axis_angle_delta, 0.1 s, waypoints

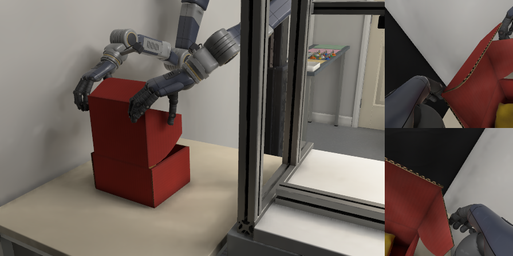R 649 -246 228, 23 13 -96, 96 -20 20, 74, tips 15 2 124, 21 91 125, 4 92 125, -13 92 121, -27 92 108. L 723 9 252, 11 -28 -95, -73 63 -27, 81, tips 15 -1 126, 21 -97 127, 4 -97 125, -13 -99 121, -28 -99 105. Base. Camera 1452 559 549, -81 -49 -34, -51 86 -3

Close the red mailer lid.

right position: 0.0 0.0 -0.1; gripper: 7.4; thumb: 0.0 0.0 0.0; index: 0.1 -0.1 0.0; middle: 0.0 -0.1 0.0; ring: 0.0 -0.1 0.0; little: 0.0 0.1 0.0
left position: -0.2 -0.1 0.0; gripper: 8.8; thumb: 0.0 0.4 -0.1; index: 0.0 -0.2 -0.1; middle: 0.0 -0.2 0.0; ring: 0.0 0.0 0.0; little: 0.0 0.0 0.0
base: 0.0 0.0 0.0
